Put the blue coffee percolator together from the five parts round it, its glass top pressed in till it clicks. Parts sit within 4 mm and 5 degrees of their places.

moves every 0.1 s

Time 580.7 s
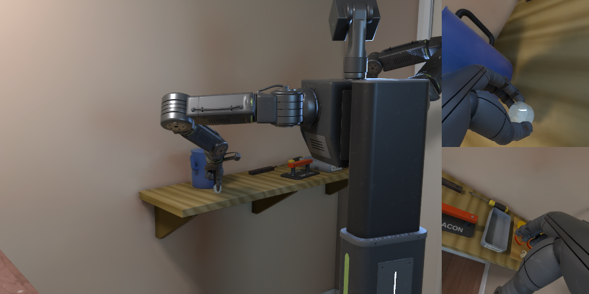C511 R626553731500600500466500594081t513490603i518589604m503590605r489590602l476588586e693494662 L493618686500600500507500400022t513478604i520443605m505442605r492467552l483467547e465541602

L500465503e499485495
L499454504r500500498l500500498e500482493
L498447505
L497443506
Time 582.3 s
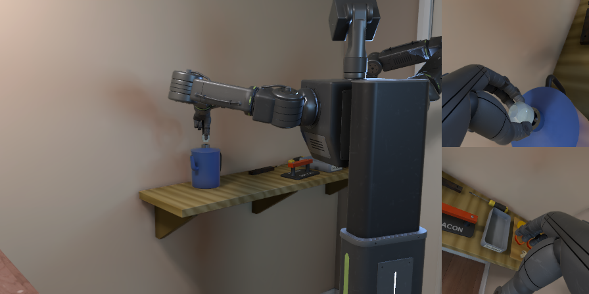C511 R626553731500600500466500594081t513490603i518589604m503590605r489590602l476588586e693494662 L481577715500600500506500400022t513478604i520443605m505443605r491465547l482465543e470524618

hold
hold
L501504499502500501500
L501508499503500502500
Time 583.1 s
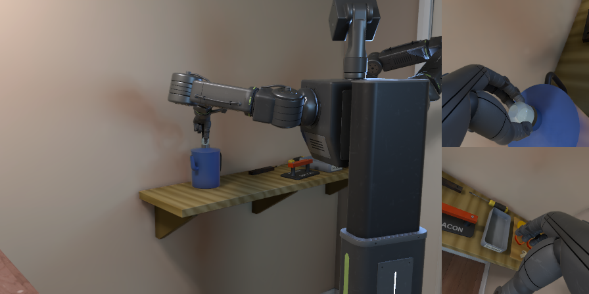C511 R626553731500600500466500594081t513490603i518589604m503590605r489590602l476588586e693494662 L481580716498600502507502400022t513478604i520443605m505443605r491465547l482465543e470526618

hold
hold
L500501499
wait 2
Lt502481495i499510498m499510496r500499500
L500502499t502475491i498513496m499513494
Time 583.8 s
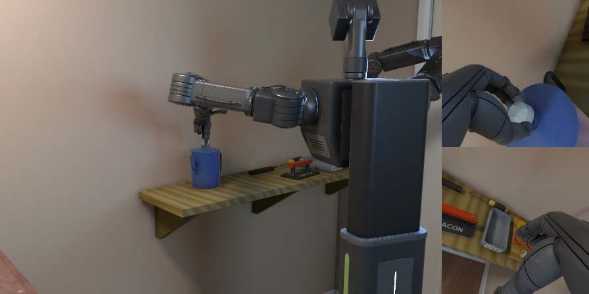C511 R626553731500600500466500594081t513490603i518589604m503590605r489590602l476588586e693494662 L481581716498600503506503400022t513478604i520444605m505443605r491465547l482465543e470526618

L500503499
L500504499
L500505499
L500506499
hold
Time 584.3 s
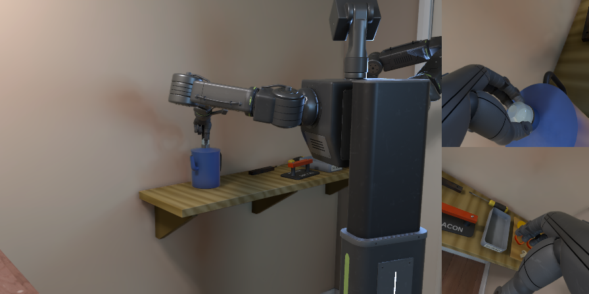C511 R626553731500600500466500594081t513490603i518589604m503590605r489590602l476588586e693494663 L482581716498600503506503400021t513478604i520444605m504444604r491464547l482465543e470527618

hold
L499506499
L499507499
hold
L500508499
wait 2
L499509499
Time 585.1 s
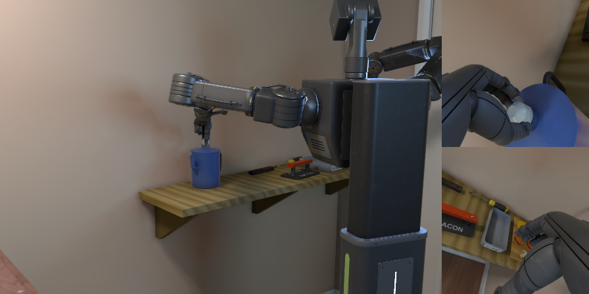C511 R627553730500600500466500594081t513490603i518589604m503590605r489590602l476588586e692494663 L482582716498600503506503400021t512478604i519445605m504444604r491464547l482465543e470527618

hold
hold
L500510499t503474491m500511497
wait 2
L499510499
hold
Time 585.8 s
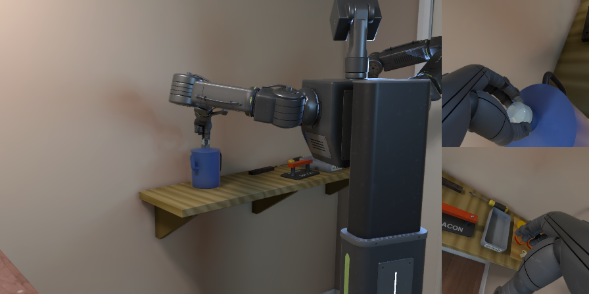C511 R627552730500600500466500594081t513490603i518589604m503590605r489590602l476588586e692494663 L482582716498600503506503400021t512478604i519445605m504443604r491464547l482465543e470527619

hold
L499511499
L499512499
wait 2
L499512499
L500513499
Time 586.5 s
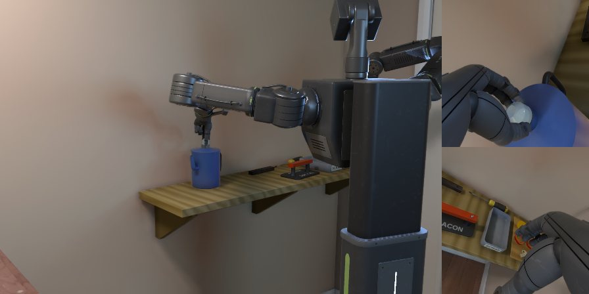C511 R627552730500600500466500594081t513490603i518589604m503590605r489590602l476588586e692494663 L482582716498600503506504400021t511478604i519445605m504443604r491464547l482465543e470527619

hold
hold
hold
hold
L499513499
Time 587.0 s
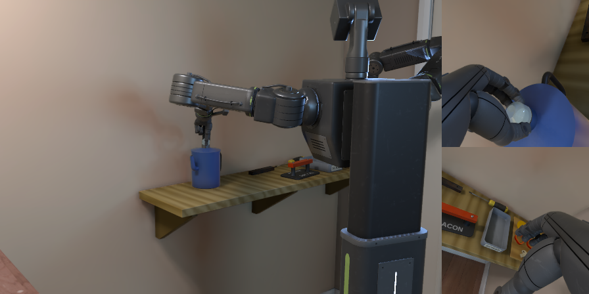C511 R627552730500600500466500594081t513490603i518589604m503590605r489590602l476588586e692494663 L482582716498600504506504400021t511478604i519445605m504443604r491464547l482465543e470527619

hold
L499514499
L499515499e501501503
hold
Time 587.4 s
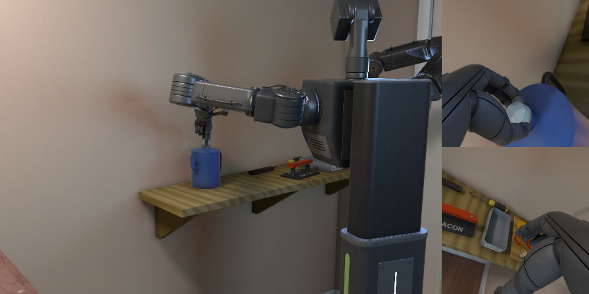C511 R627552730500600500466500594081t513490603i518589604m503590605r489590602l476588586e692494663 L482582716498600504506504400021t511478604i519445605m504443604r491464547l482465543e470527619

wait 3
L499515499
hold
L499516499
L499517499
hold
hold
L499515499
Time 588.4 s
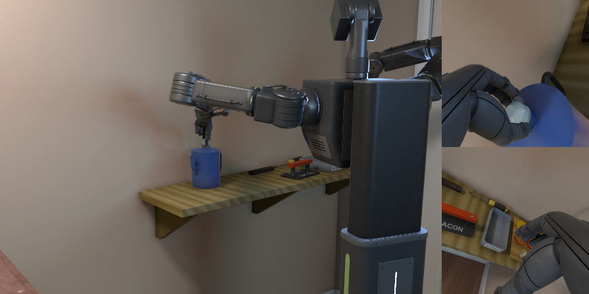C511 R627552730500600500466500594081t513490603i518589604m503590605r489590602l476588586e692494663 L482582716497600504506504400021t511478604i519445605m504443604r491464547l482465543e470527619

L499513499
L499511499
L499509499
L499508499
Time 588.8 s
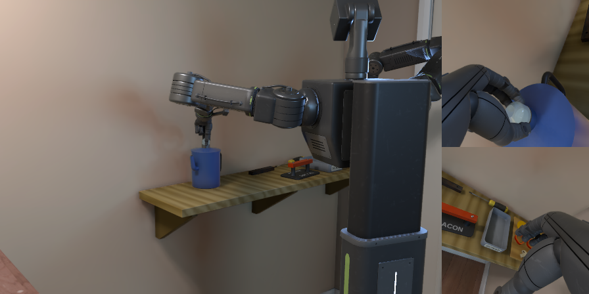C511 R627552730500600500466500594081t513490603i518589604m503590605r489590602l476588586e692494663 L482582716498600503506504400021t511478604i519445605m504443604r491464547l482465543e470526619

L500506499
L500504499
L500503499
hold
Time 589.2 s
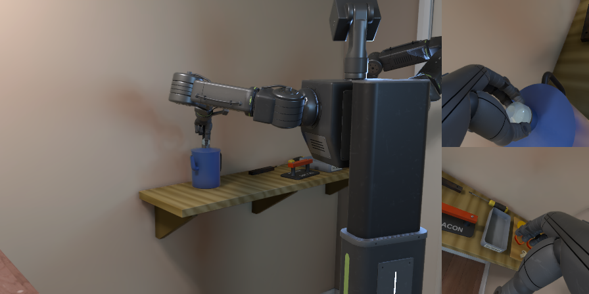C511 R626552731500600500466500594081t513490603i518589604m503590605r489590602l476588586e692494663 L482582716498600503506503400021t511478604i520445605m504443605r491464547l482465543e470526619

hold
L500502499t503480494i499509498m501509497
L500501499t501493498i500503499m500503499
Lt500501500i500499500m500499500
L499502499t500501500
L499504499499500499500t500501500i499498500m500498500
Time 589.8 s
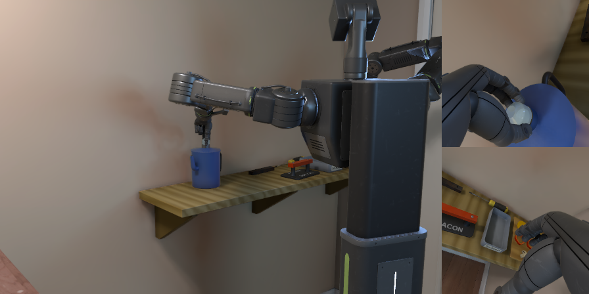C511 R626553731500600500466500594081t513490603i518589604m503590605r489590602l476588586e693494662 L482582716498600502506503400025t511480604i520444605m504442605r491464547l482465543e470526619

L498505499498500498500t500502500i500498500m500498500
L499506499498500498500t500506500i500494500m500494500r500501501l500501501
L499506499t501507500i500493500m501494500r500502503l500500502
Lm501496500r500501505l500502504
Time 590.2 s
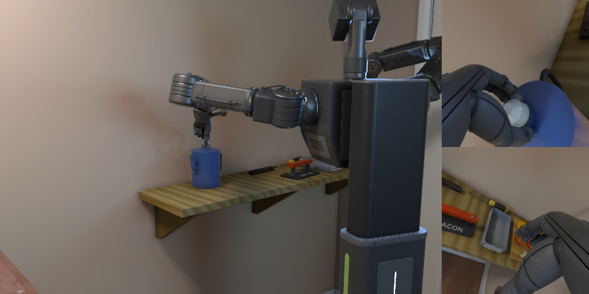C511 R626553731500600500466500594081t513490603i518589604m503590605r489590602l476588586e693494662 L482584716500600500506500400035t511485604i520438605m504437605r491465548l481465544e471527619

Lt501502500r500501504l500501502
Lt501500500l501501504
Lr500500502l501501503
Lt500499500r500500502l501501503
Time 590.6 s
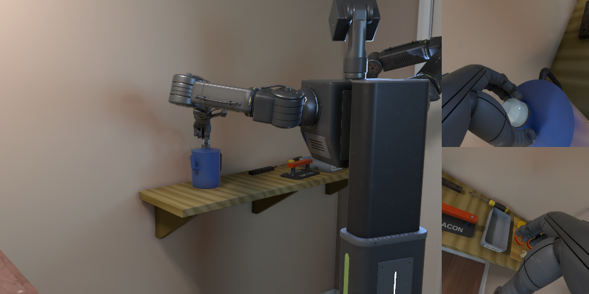C511 R626552731500600500466500594081t513490603i518589604m503590605r489590602l476588586e693494662 L482585716500600500506500400039t513487604i520435605m505435605r492466552l482467548e470527619

Lt500497500i500502500m501502500r500500503l500500502
Lt500495500i500504500m501504500
hold
Lt500496500i500504500m500504500
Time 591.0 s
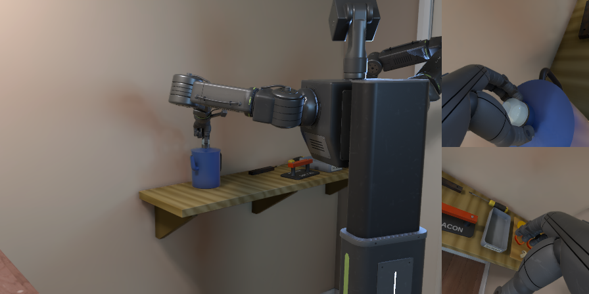C511 R626553731500600500466500594081t513490603i518589604m503590605r489590602l476588586e693494662 L482585716500600500506500400031t513483604i520439605m506439605r492466555l482467550e470527619

Lt500496500i500504500m500504500
Li500504500m500504500
Lt500501500i500504500m500499500
Lt500499500i500499500m499500500
Lt500494499i500501500m499502500r500500499l500500499
Lt501488498i500503499m500505499r500500497l500500498
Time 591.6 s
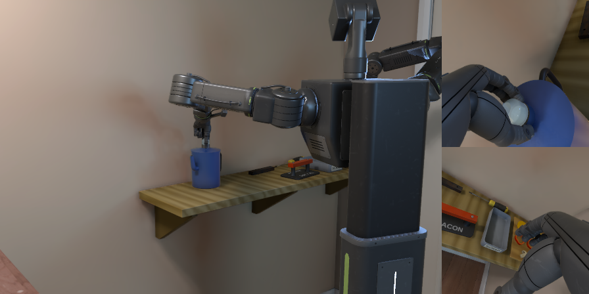C511 R626553731500600500466500594081t513490603i518589604m503590605r489590602l476588586e693494662 L482585716500600500506500400028t513482604i520442605m505441605r492466555l482467550e470527619

Lt501491498m500504499l501500498
L501496499t500491498i500504499m500505498l501500498
L501493499r500500498l501499498
L501491499r500500498
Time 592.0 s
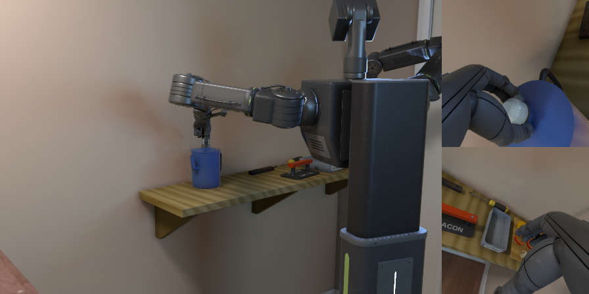C511 R626553731500600500466500594081t513490603i518589604m503590605r489590602l476588586e693494662 L482584716500600500506500400025t513480604i520442605m505441605r492466552l482467547e471527619

L500491499t501490498i499505499m500506498r500500498l500500498
L500493499t501489498r500500498l500500498
Lt501488497r500500498
Lr500499498l500500498
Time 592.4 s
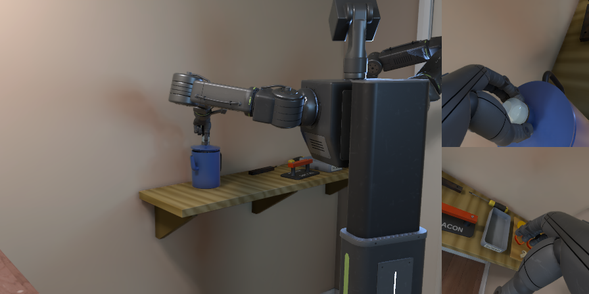C511 R626553731500600500466500594081t513490603i518589604m503590605r489590602l476588586e693494662 L482582716500600500506500400025t513480604i520443605m505441605r492466550l482466545e470526619

Lr500499498
hold
hold
L500500498501500498500
L500501498503500496500
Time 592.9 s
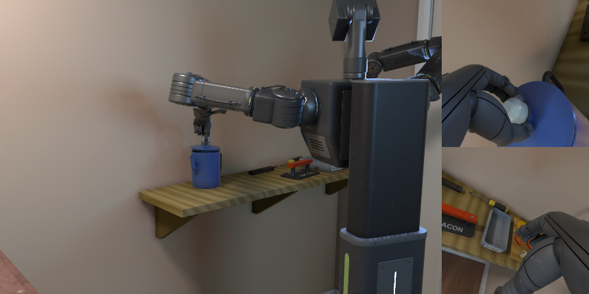C511 R626553731500600500466500594081t513490603i518589604m503590605r489590602l476588586e693494662 L482582716501600501506500400025t513480604i520443605m505441605r492466548l482466544e470527619

L499504498
L500506498
L500507498
L501508499
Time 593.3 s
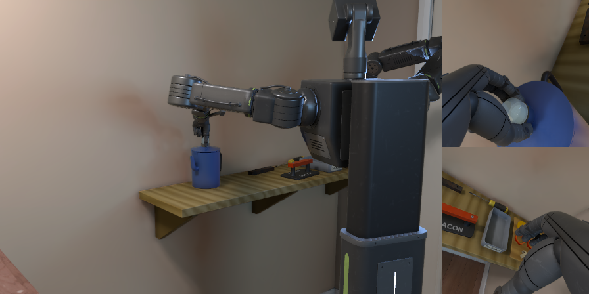C511 R626553731500600500466500594081t513490603i518589604m503590605r489590602l476588586e693494662 L481584716504600503506503400025t513480604i520443605m505441605r492466548l482466544e470528618

L501509499
L500510499
L500507499500500499500
hold
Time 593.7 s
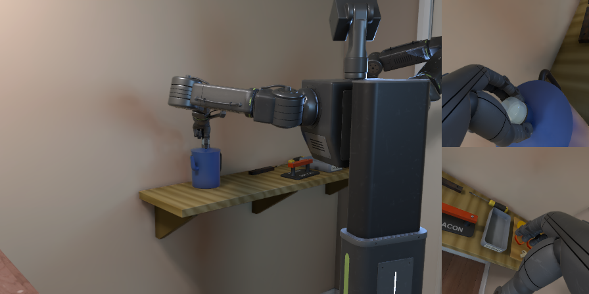C511 R627552731500600500466500594081t513490603i518589604m503590605r489590602l476588586e693494662 L482585716504600503506503400025t513479604i520443605m505441605r492466548l482466544e470529618

L500502499
L500499499
L500498499
hold
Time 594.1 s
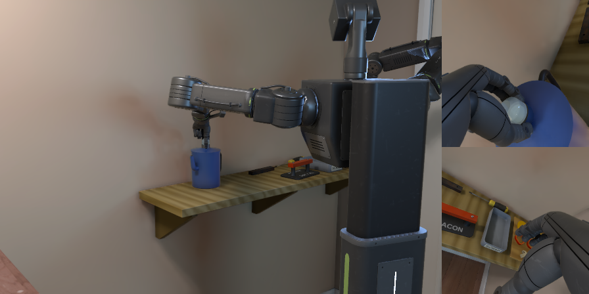C511 R626553731500600500466500594081t513490603i518589604m503590605r489590602l476588586e693494662 L482585716504600503507503400025t513479604i520443605m505441605r492466548l482466544e470529618

hold
L500500499t501492499i499504499m500505499r500499499l500499500
Lt500497500i500501500m500502500r500499500
Lt500501500i500499500m500499500r500501500l500501500
L500499499t500501500r500501500l500501500e501497502
L500495499499500501500t500502500i500498500m500498500e502494503
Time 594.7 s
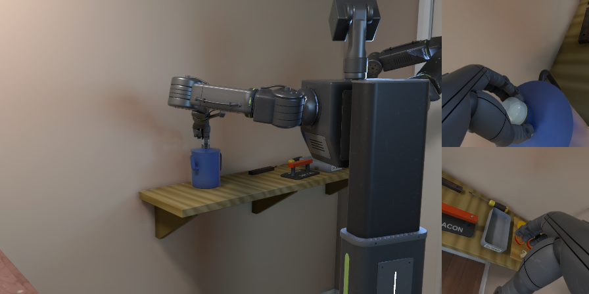C511 R626553731500600500466500594081t513490603i518589604m503590605r489590602l476588586e693494662 L482585716504600503506503400028t513481604i520442605m505440605r492466548l482467544e470529618

L501490499499500502500t500502500i500497500m500497500
L501482499499500502500t500503500i500496500m500496500
L501476499499500502500i500496500r500500501l500500501
L501477499498500502500t500502500l501500503
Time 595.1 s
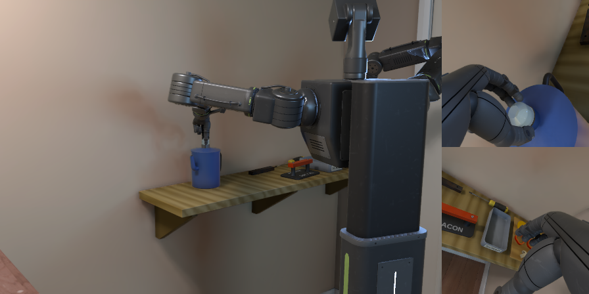C511 R626553731500600500466500594081t513490603i518589604m503590605r489590602l476588586e693494662 L482580716502600502506502400034t513484604i520438605m505436605r492466548l481467544e470526618

L501482499498499503500t500502500i500498500r500500504
L500490499l501500504
L500495499
Lr500499503l500500503
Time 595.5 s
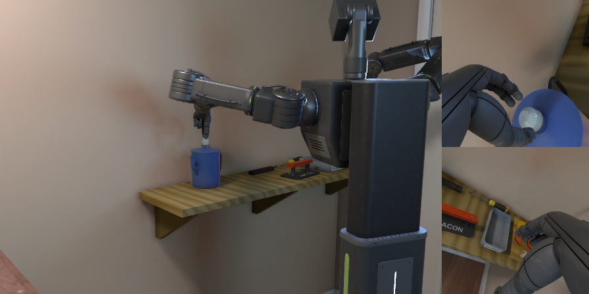C511 R626553731500600500466500594081t513490603i518589604m503590605r489590602l476588586e693494662 L481575716500600500507500400037t513486604i520436605m505436605r492466552l482467548e471524618

hold
Lr500500502
Lt500497500i500503500m500503500r500501502
Lt500495500i500505500m500505500
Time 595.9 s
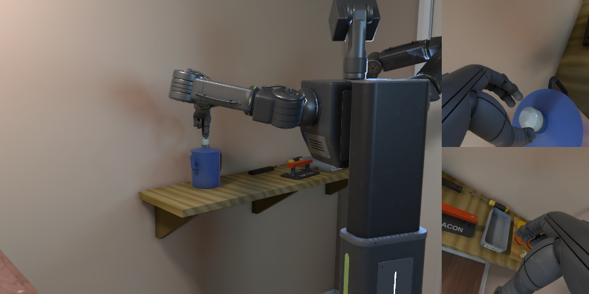C511 R626553731500600500466500594081t513490603i518589604m503590605r489590602l476588586e693494662 L481575716500600500507500400035t513485604i520437605m505437605r492466555l482467550e471524618

Lt500495500
Lt500496500i500505500m500505500
Lt500496500i500505500m500505500
Lt500496500i500505500m500505500
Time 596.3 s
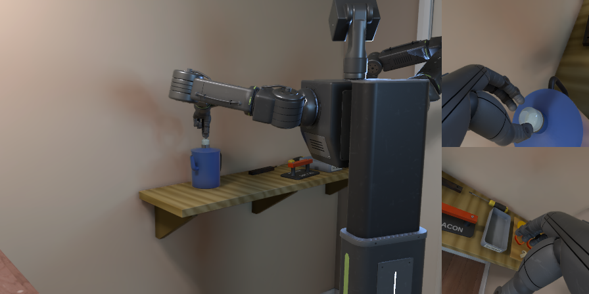C511 R626553731500600500466500594081t513490603i518589604m503590605r489590602l476588586e693494662 L481575716500600500507500400023t513479604i520444605m505444605r492466555l482467550e471524618

Lt500496500i500505500m500505500
Lt500496500i500505500m500505500
Lt500496500i500505500m500505500
Lt500496500i500505500m500505500
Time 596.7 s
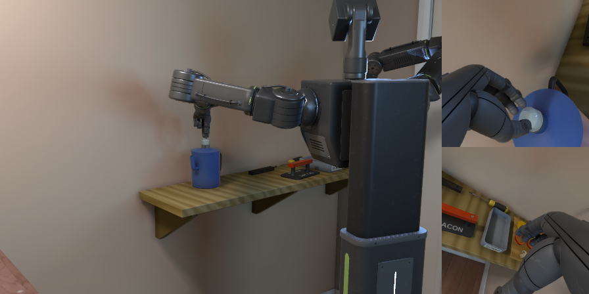C511 R626553731500600500466500594081t513490603i518589604m503590605r489590602l476588586e693494662 L481575716500600500507500400012t513475605i520449605m505450605r492466555l482467550e471524618

Lt500495500i500505500m500505500
Lt500495500i500505500m500505500
Lt500495500i500505500m500505500
Lt500495500i500505500m500505500
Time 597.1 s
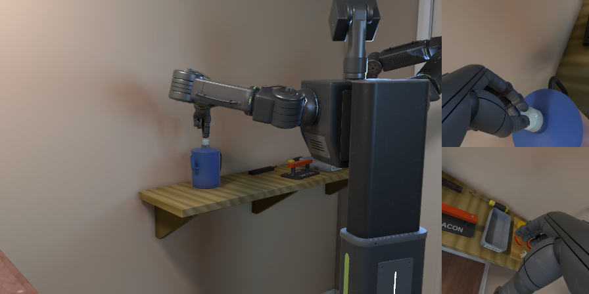C511 R626553731500600500466500594081t513490603i518589604m503590605r489590602l476588586e693494662 L481575716500600500507500400001t513469605i520455606m505456605r492466555l482467550e471524618

Lt500495500
Lt500495500
Lt500494498i499504498m500503498
Lt501484494i497508497m499508496r500500498l500500499
Lt502482492i497509496m499508495l500500498
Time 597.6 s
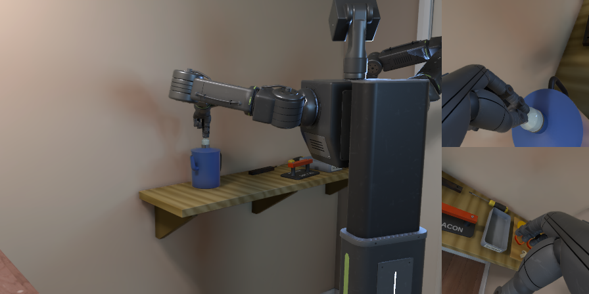C511 R626553731500600500466500594081t513490603i518589604m503590605r489590602l476588586e693494662 L481575716500600500507500400000t513464604i520458605m505459605r492466554l482467549e471524618

Lt501488495i498506497m499506497r500500497l501500498
Lt500498499i500502499m500501500l501499498
Lr500500498l501500498
Lr500500498l500500498
L501501498m499501499r499499498
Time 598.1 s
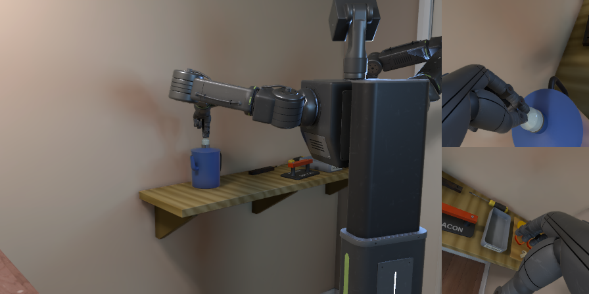C511 R626553731500600500466500594081t513490603i518589604m503590605r489590602l476588586e693494662 L481575716500600500507500400000t513465604i520458605m505459605r492466551l483467546e471524618

L501503498
L500504498
L500503498r500499500
L500504498t501489496i498506498m500505498r500500501l500500501
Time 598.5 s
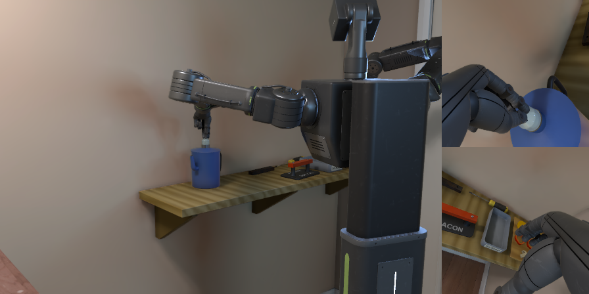C511 R626553731500600500466500594081t513490603i518589604m503590605r489590602l476588586e693494662 L482576715500600500507500400000t513464604i520458605m504459604r492465550l482466546e471524618

L500505499t501486495i497509497m500507497
L499506499t501492497i498506498m501504499
L499507499t501494498r500500501
hold
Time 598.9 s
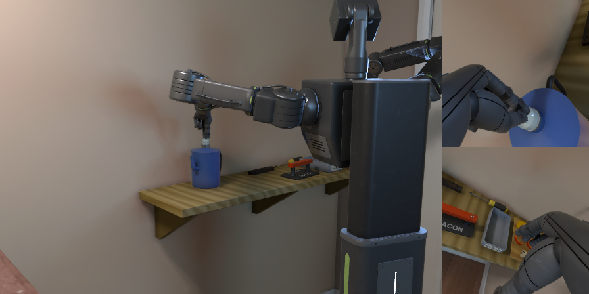C511 R627552730500600500466500594081t513490603i518589604m503590605r489590602l476588586e693494662 L482576715500600500507500400000t513465604i520460605m505462604r492466551l482466547e471524618

Lr500500501l500500501
hold
Lr500500501
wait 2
L499507499
L499508499
hold
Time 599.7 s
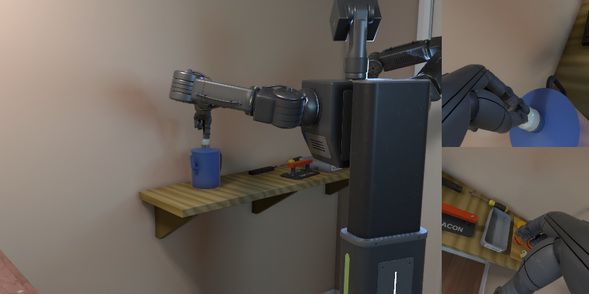C511 R627553730500600500466500594081t513490603i518589604m503590605r489590602l476588586e692494663 L482576715499600500507500400000t513465604i520460605m505463603r492466553l482466548e471525619

L498509499
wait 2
L497509500
L496510500
hold
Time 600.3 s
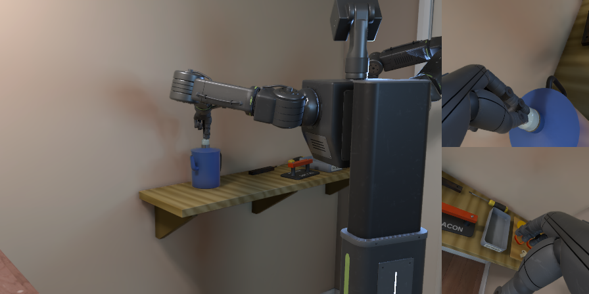C511 R627552730500600500466500594081t513490603i518589604m503590605r489590602l476588586e692494663 L482577715500600500507501400000t513466604i520460605m505463603r492466553l482466548e471525619

hold
hold
L496511500
hold
hold
L496512500
L495513500
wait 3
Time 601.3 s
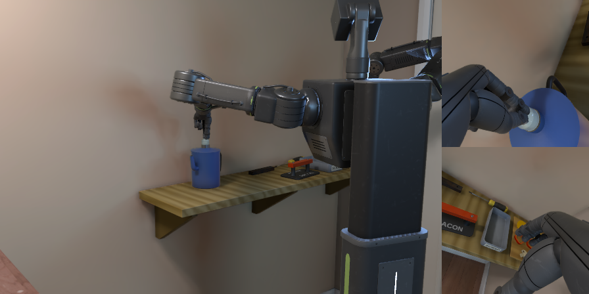C511 R627552730500600500466500594081t513490603i518589604m503590605r489590602l476588586e692494663 L482577715499600501507501400000t513466605i520460605m505463603r492466553l482466548e471525619

L495514500
hold
hold
L495515501
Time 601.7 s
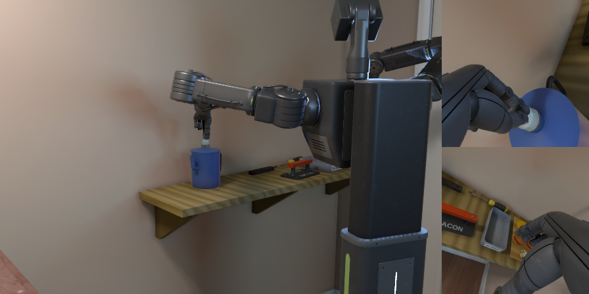C511 R627552730500600500466500594081t513490603i518589604m503590605r489590602l476588586e692494663 L482577715499600501507501400000t513466605i520460605m505464603r492466553l482466548e471525619

hold
hold
hold
L496512500
L497510500
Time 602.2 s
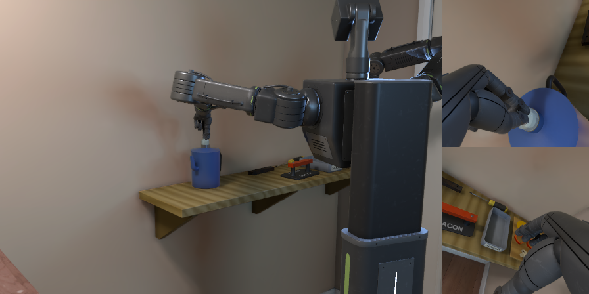C511 R627552730500600500466500594081t513490603i518589604m503590605r489590602l476588586e692494663 L482577715499600501507501400000t513466605i520460605m505464603r492466553l482466548e471525619

L498508500
L499505499
L500502499
L500498499
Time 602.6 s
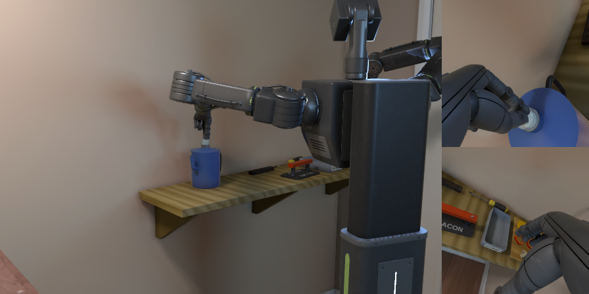C511 R626553731500600500466500594081t513490603i518589604m503590605r489590602l476588586e692494663 L482577715500600500507500400000t513466605i520460605m505464603r492466553l482466548e471525619

L500493499
L501488499t500494498i499501499m500497500e501493499
L501488498m499499500e501493500
Lt500492497i499502499m499500499r500500501l501500501
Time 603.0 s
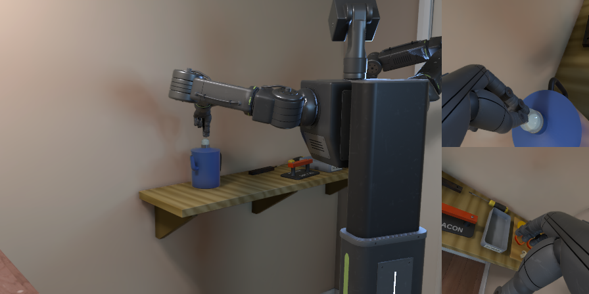C511 R626553731500600500466500594081t513490603i518589604m503590605r489590602l476588586e693494662 L482574716500600500507500400000t513465604i519460605m505460604r492466553l482466548e471523618

Lt501488496i499504499m499503499r500500501l501500500
Lt501487495i499505498m500504498r500500499
Lt502486495i498505498l500500499
Lt501488495l500500499
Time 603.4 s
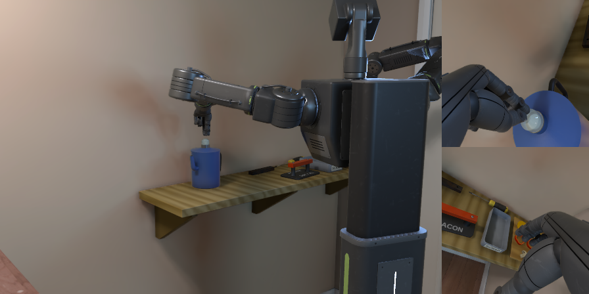C511 R626553731500600500466500594081t513490603i518589604m503590605r489590602l476588586e693494662 L482573715500600500507500400000t513463604i520459605m505461604r492466552l482466548e471523618

Lr500500498l500500499
Lt500498499i499503499m499500500r500500498l500500498
Lt500500499i500502499m499499500r500499498
Lr500499500l500500499
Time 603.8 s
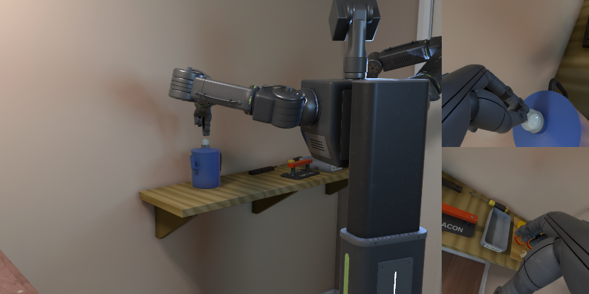C511 R626552731500600500466500594081t513490603i518589604m503590605r489590602l476588586e693494662 L482573715500600500507500400000t513464604i520459605m504460604r492465550l482466545e471523618

Lt500498498l500500501
L500494498t500500499i501497501m500497501r500500501
L501485496t500510501i503487502m500486502r500500502
L501475488t500520501i502479502m500479502l500500501
